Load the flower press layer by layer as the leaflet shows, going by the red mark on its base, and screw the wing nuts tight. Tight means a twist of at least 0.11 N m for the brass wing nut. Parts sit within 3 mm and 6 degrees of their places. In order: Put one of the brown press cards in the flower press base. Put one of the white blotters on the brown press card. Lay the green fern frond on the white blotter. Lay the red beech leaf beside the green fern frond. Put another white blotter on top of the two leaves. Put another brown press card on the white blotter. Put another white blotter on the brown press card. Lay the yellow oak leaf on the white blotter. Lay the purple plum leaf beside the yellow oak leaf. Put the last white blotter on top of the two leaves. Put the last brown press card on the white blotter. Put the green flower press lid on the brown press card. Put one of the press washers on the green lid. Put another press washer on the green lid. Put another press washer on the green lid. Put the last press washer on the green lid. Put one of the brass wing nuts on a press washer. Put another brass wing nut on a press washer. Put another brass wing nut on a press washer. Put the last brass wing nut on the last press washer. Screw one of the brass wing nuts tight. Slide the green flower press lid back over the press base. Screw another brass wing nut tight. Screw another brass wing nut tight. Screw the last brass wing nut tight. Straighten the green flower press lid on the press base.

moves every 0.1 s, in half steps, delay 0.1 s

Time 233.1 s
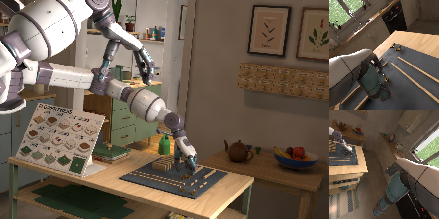C511 R472539575501600500595500533119t521486652i530630654m506630655e379544498 L537661722499600499430500572029t524476633i525407635m509446593e424571787

hold
hold
hold
hold
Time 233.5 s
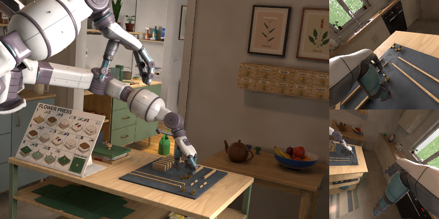C511 R473539575500600500595500533119t521486652i530630654m506630655e379544498 L537661722500600499430500572029t524476633i525407635m509446593e424571787

hold
L501516502500504500500
L501532502501506498500
L500538500500504500500
L502526501500502500500
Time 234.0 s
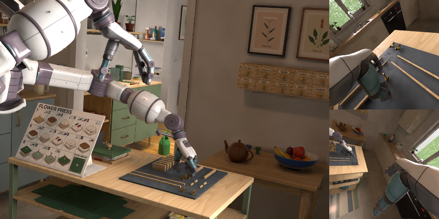C511 R472539575500600500595500533119t521486652i530630654m506630655e379544498 L537666723500600500432500574029t524476633i525407635m509446593e424576786

L500514500
hold
hold
hold
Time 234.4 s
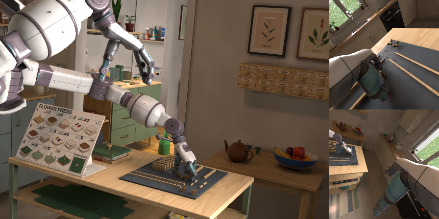C511 R472539575501600500595500533119t521486652i530630654m506630655e379544498 L537668723500600499433500574029t524476633i525407635m509446593e424577785

hold
Lt500497500i500503500
Lt500495500i501505500
Lt500496500
Lt500496500i501505500
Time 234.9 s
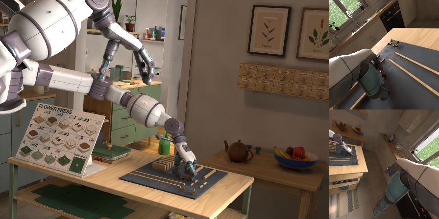C511 R473539575500600500595500533119t521486652i530630654m506630655e379544498 L537668723500600499433500574024t524473633i525411635m509446593e424577785

Lt500497500i500505500
Li500505500
Lt500497500i500505500
Lt500497500i501505500
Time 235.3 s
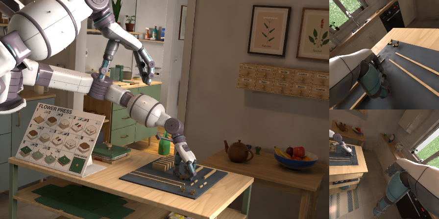C511 R473539575500600500595500533119t521486652i530630654m506630655e379544498 L537668723500600499433500574018t524469633i526417635m509446593e424577785

Lt500497500i501505500
Lt500497500i501505500
Lt499497500i500505500
Lt499497500i500505500
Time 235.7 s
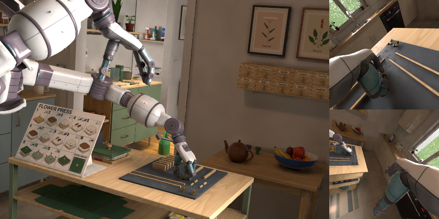C511 R473539575500600500595500533119t521486652i530630654m506630655e379544498 L537668723500600499433500574011t525466633i527423635m509446593e424577785

Lt499497500i500505500
Lt500496500i500505500
Li500505500
Lt501496500i501505500
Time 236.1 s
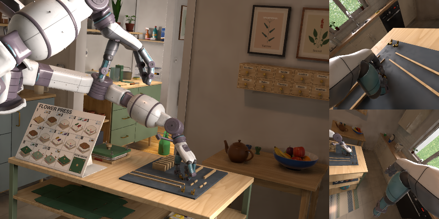C511 R473539575500600500595500533119t521486652i530630654m506630655e379544498 L537668723500600499433500574003t524461633i527429635m509446593e424577785

Lt500496500i500505500
Lt500499500i500501500
Lt500498498i500502498
Lt501497498i501503498m500500497
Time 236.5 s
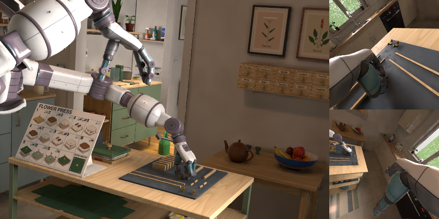C511 R472539575501600500595500533119t521486652i530630654m506630655e379544498 L537668723500600499433500574001t524460634i527431636m509446593e424577785

Lt501495498i501504498m500501496
hold
Li501505498m500500496
Lt501495498m500500496
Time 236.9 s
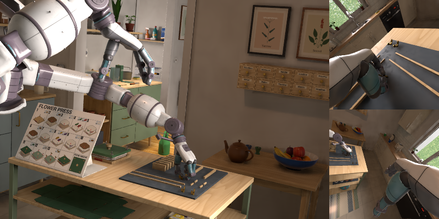C511 R473539575500600500595500533119t521486652i530630654m506630655e379544498 L537668723500600499433500574000t524459633i528432635m509447589e424577785

Lt501494498i501506497m500500496
L500498500m500500496
L500492500e501488502
L502482501t500492497i501508496m500500497e501482502
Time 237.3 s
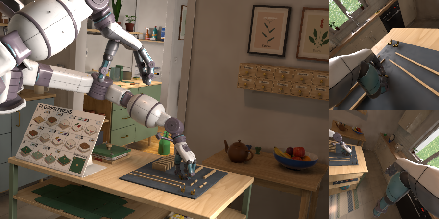C511 R473539575500600500595500533119t521486652i530630654m506630655e379544498 L537668723500600499433500574000t525459633i528432636m509446583e424576786

L502472501m500499497e500480506
L500476500
L498490499
Lt500493497i501507496m500499498
